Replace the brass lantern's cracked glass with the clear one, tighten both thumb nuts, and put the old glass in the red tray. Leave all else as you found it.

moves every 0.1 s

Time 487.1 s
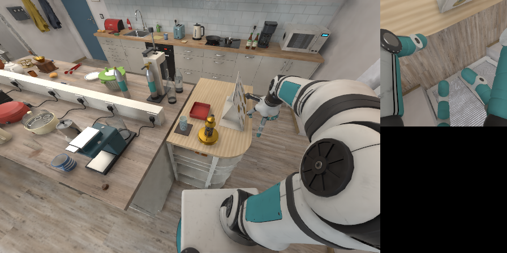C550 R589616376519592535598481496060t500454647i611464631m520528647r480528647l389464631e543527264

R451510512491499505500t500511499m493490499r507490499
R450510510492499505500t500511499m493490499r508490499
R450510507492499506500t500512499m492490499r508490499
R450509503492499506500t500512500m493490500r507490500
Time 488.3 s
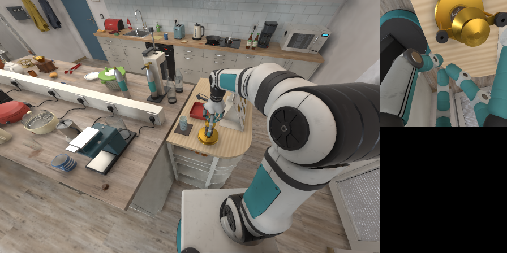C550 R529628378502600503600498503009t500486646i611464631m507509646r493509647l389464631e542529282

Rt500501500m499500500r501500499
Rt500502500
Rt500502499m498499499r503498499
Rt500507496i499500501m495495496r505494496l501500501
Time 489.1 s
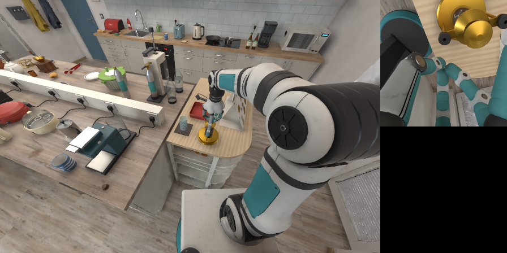C550 R529628378502600502600498503002t500491645i611464631m507506646r493506646l389464631e542529282

Rt500498502r500502501
hold
Rr501501500
R500505501500500501500i504498496l496498496
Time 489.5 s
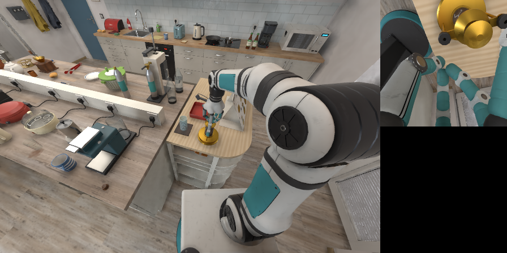C550 R529628378502600502600498503006t500490647i610465632m507508647r493508647l390465632e542529282

R498512504
R497516505
R496514505501501500500i501500499l499500499
R498509503501517501500
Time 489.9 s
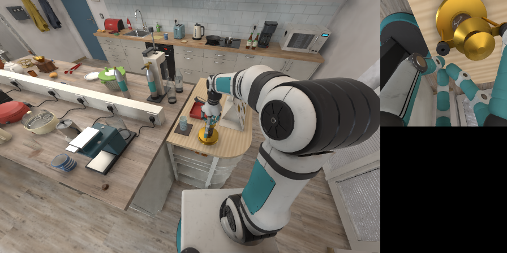C550 R527635381501600502600499499006t500489647i612463630m507509647r493509647l388463630e541530287

R500502500501537501500
R502499499501548501500i501499498l498499498
R501499498501550501500i502499498
R501499499500550502500i503499497l498499498
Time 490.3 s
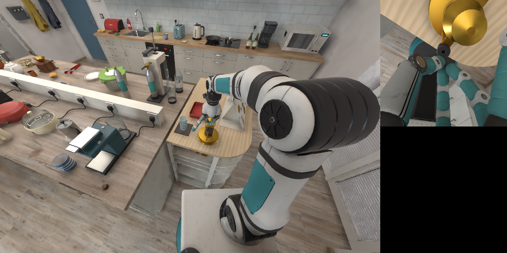C550 R527635381501600503575501434006t500489647i611464631m507509647r493509647l387463629e541530287

R501499499501550502500i502499498
R502504499501539501500i502500498
R501513498500519500500
R501514499
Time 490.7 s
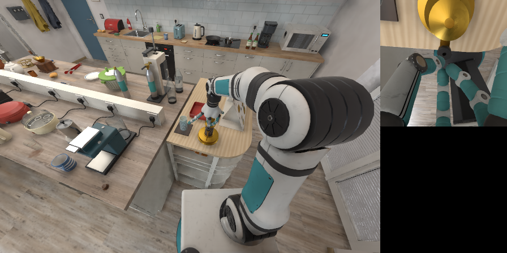C550 R527639381501600502538502407006t500489647i611464631m507509647r493509647l387463629e541530289

R501507499i503499497
hold
hold
hold
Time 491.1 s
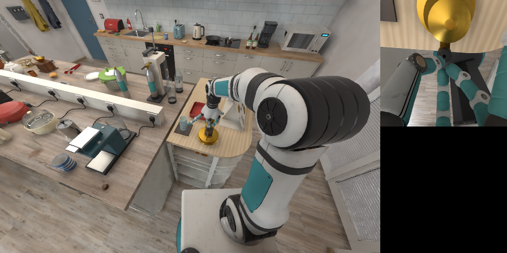C550 R527640381501600503538502408006t500489647i612464630m507509647r493509647l387463629e541531289

R502506499i502499498
R503512498
R502516497
R501515498i500500499
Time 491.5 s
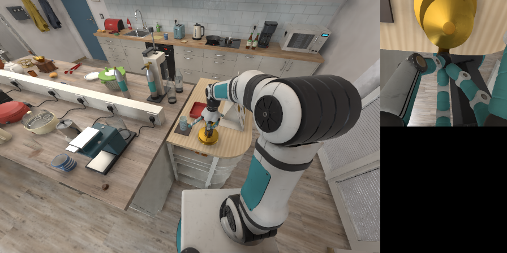C550 R527646380501600502538502408006t500489647i613463629m507509647r493509647l387463629e540531291

R501509499
hold
Ri503499497
Ri504499496
Ri504499496r501501500
R501506499
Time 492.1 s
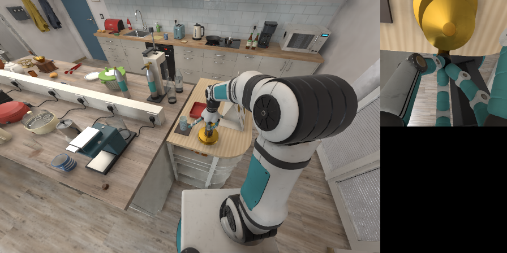C550 R527646380501600503538502408005t500489647i611464631m507508647r493508646l387463629e540531292

R501509499500496501500i504499496r502502500
R501509500500478500500i504499496
R501509500499459499500r502502501
R501509499499449499500r503502501
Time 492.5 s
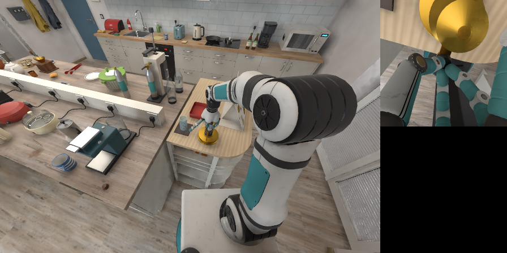C550 R527646381501600503565502424005t500490646i611464631m506508646r493508646l387463629e540532293

R501509499499447499500m500501501
R501509499499447499500
R501509499499447498500r503503501
R501509499499447498500
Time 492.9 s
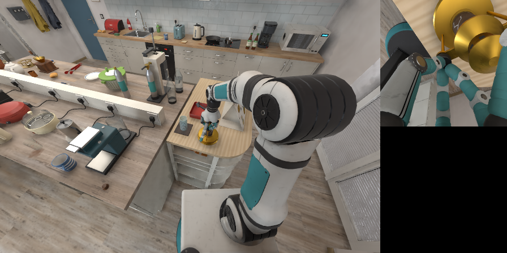C550 R527646381501600503600499494004t500490646i611464631m506508646r493508646l387463629e540532293

R501509499499447499500m500502501
R501509499499448499500t500499501r504503501
R501509498499448499500
R501509499499447499500t500498501r504504501
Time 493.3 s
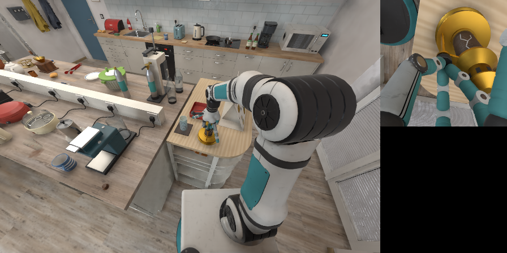C550 R527646381501600503575498566003t500491646i611464631m506508646r493508646l387463629e540531293

R501509499499447499500m501502501
R501509499499447499500m501501500
R501509499499447498500t500497502
R501509499499447498500
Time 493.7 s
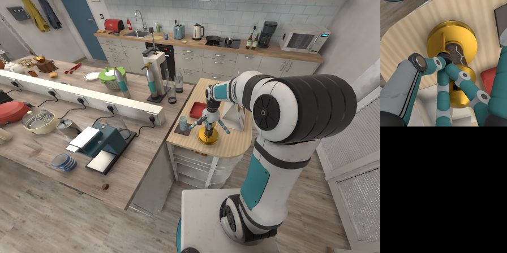C550 R527646381501600503505497600004t500491646i611464631m506508646r494508646l387463629e540532293

R501509499499447499500
R501509499498448499500r503505502
R501509499498447498500t500495503
R501509499499447498500r502505502
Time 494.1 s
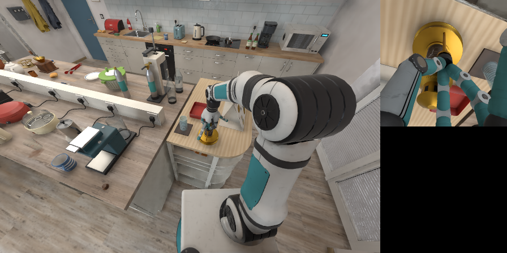C550 R527646381501600503432499574003t500491646i611464631m507508646r494507646l387463629e540532293

R501509498499447499500m500500501r501505502
R501509498499447499500t500495503
R501509498499447498500t500494503m501500501r501506502
R501509498499448498500r500506502
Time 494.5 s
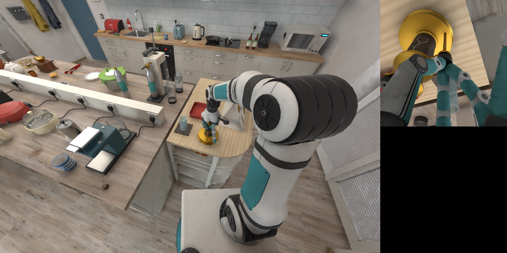C550 R527646381501600503400501503003t500491646i611464631m507508646r494507646l387463629e540531293

R501509498499448498500t500494503m501501501
R502509498499447498500t500494503
R502509498499447498500r500507502
R502509498499447499500t500493503
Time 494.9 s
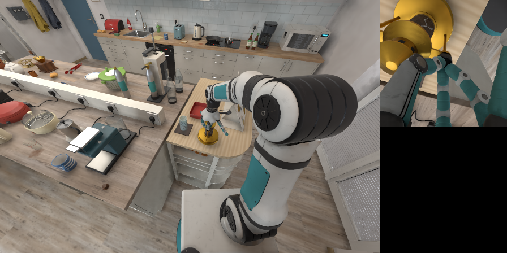C550 R527646381501600503427503431003t500491646i611464631m506508646r494507646l387463629e540531293

R502509499499447499500r500507503
R502509499499448498500r500507503
R502504499499461498500m502502502
R502498499499482499500t500493503r500508503
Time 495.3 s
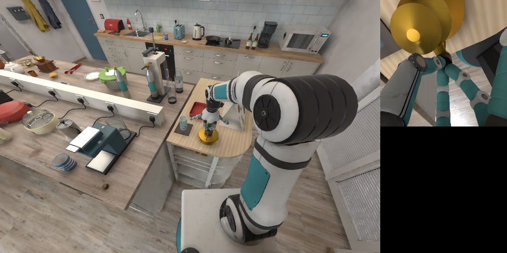C550 R527646381501600503485503401004t500490646i611464631m506508646r494507646l387463629e540531293

R502496499r500508503
Rt500501500r500504502
Rt500505498m500499499r499497499
R501498499m499499499r499495498
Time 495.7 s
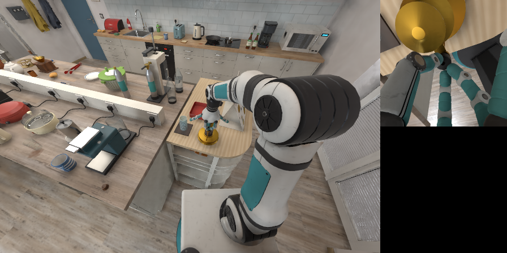C550 R527645380501600503494503400012t500486648i611464631m508509647r493514649l387463629e540531291

Rr500495498
hold
R501499499500505501500m499500500
R501499499501524501500
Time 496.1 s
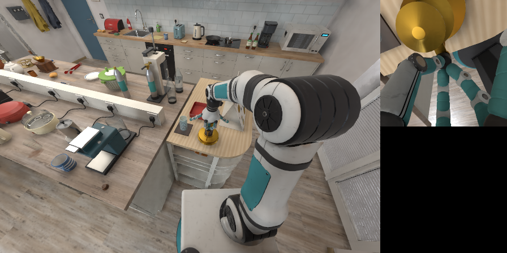C550 R527645380501600502491503400007t500489647i611464631m508509647r493509647l387463629e541531291

R501500499501543501500r501499500
R501500499500550501500m499500500
R501499499500551502500
R501499499501552502500
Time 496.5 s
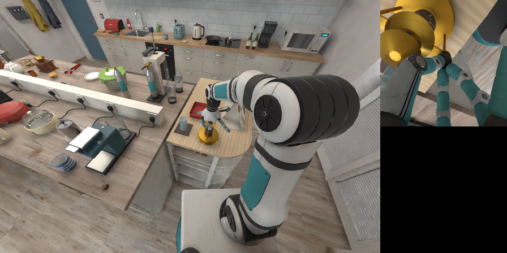C550 R527645380501600502428502430006t500489647i611464631m507509647r493509647l387463629e541531291

R501499498501552501500
R501499498500552501500
R501500499500552501500
R501500500501552501500
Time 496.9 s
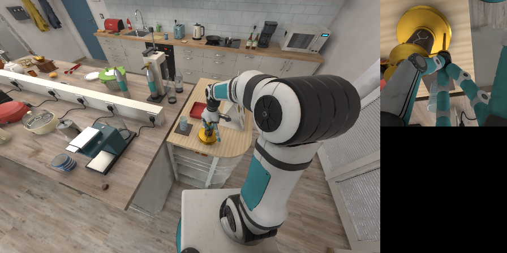C550 R527645380501600502400501503006t500489647i611464631m507509647r493509647l387463629e540531292

R501499499501552501500
R501499498501552502500
R501499499501552502500
R502499499500552502500
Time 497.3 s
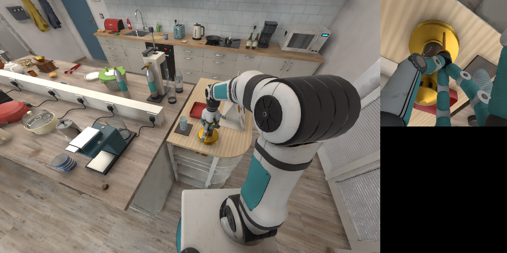C550 R527645380501600503432499573006t500489647i611464631m507509647r493509647l387463629e540531291

R502499499500552502500
R501499499500552501500
R501499499500552501500
R501500499501552501500
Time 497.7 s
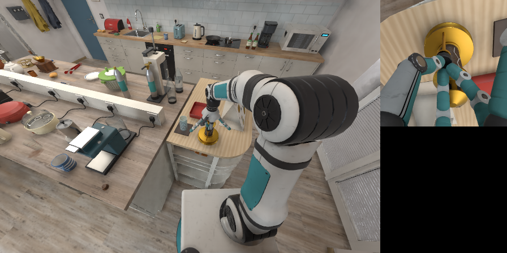C550 R527645380501600502494498600006t500489647i611464631m507509647r493509647l387463629e540531292

R501500499501552501500
R501499498501551502500
R501499499501551502500
R502499499501552501500
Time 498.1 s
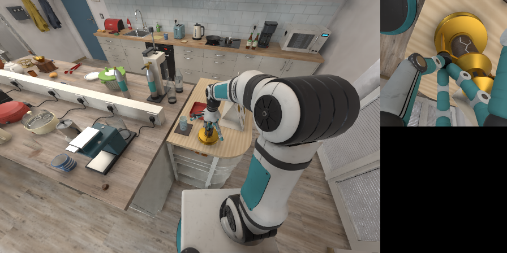C550 R527645380501600502574498567006t500489647i611464631m507509647r493509647l387463629e540531292

R501499499500552501500
R501499499500552502500
R501499499501552502500
R501499498501552501500
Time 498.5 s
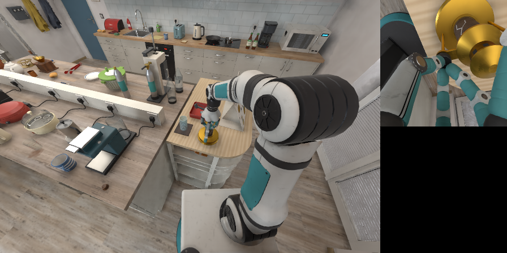C550 R527645380500600502600500494006t500489647i611464631m507508647r493508647l387463629e541531292

R501499498501552501500
R501499499501552501500
R501499499500552501500
R501499499500551502500
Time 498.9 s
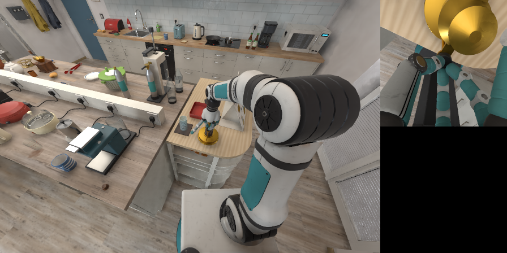C550 R527645380501600502566501425006t500489647i611464631m507508647r493508647l387463629e540531292

R502504499501536501500
R502510498
R501510499500487500500r501500500
R501509499499463499500m499501500r501501500
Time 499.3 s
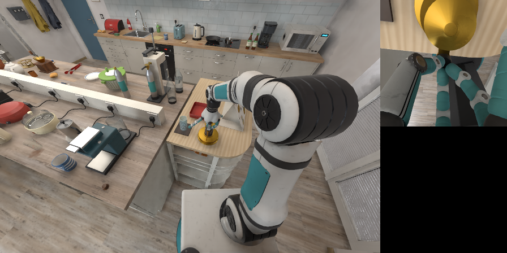C550 R527646381501600503541503409005t500489647i611464631m507508646r493507646l387463629e540531293

R500509499499450499500
R500509499499447499500t500501500r501502501
R501509498499447498500m499501501
R501509498499447498500m499501501
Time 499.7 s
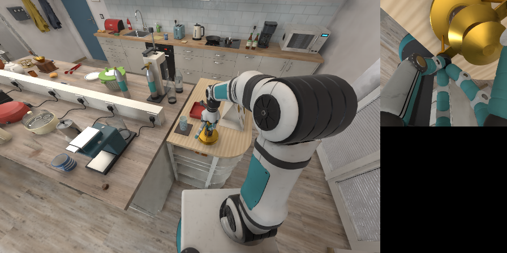C550 R527646381501600503595501468005t500490646i611464631m507509646r493508646l387463629e540531293

R501509498499446499500r502502501
R501509498499446499500t500499500m499500500
R501509498499447498500m499500500
R501509498499447498500
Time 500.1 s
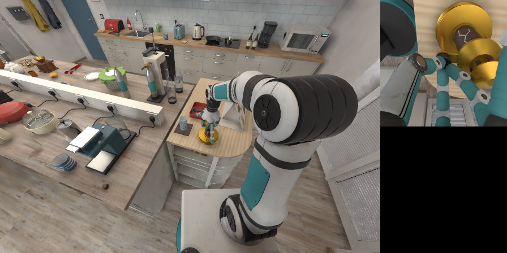C550 R527646381501600503589498545004t500490646i611464631m506508646r493507646l387463629e540531293

R501509499498447498500t500499501
R502509499498446499500r502504501
R502509499499446499500t500498502
R502509499499447499500m500501501r502503501
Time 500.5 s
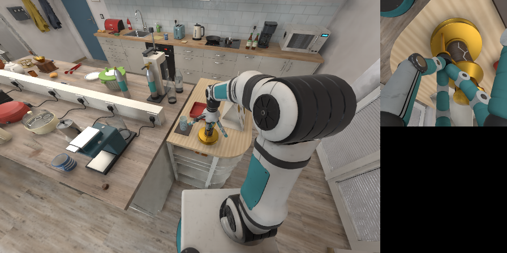C550 R527646381501600503540497592003t500491646i611464631m506508646r493507646l387463629e540531293

R501509499499447498500r501502501
R501509499499447498500t500497502m501501501
R501509499499446498500t500496502r501501500
R502509499499446498500m502501501
